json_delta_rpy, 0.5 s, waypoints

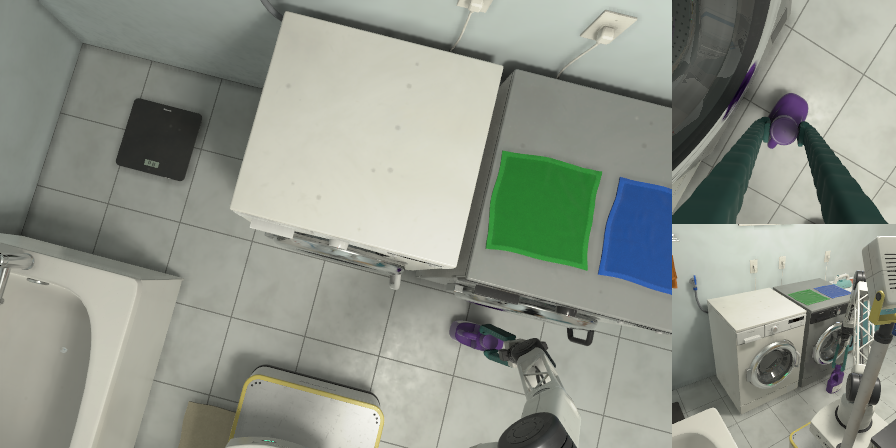R 646 -552 282, 0 0 -100, -91 -41 0, 56. Camera 730 49 2171, 10 2 -99, 25 -97 1

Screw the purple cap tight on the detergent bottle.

{"arm": {"position": {"x": 0.5, "y": -1.9, "z": -8.3}, "rotation": {"roll": 0.2, "pitch": -0.4, "yaw": -33.0}, "grip": 0.24}}
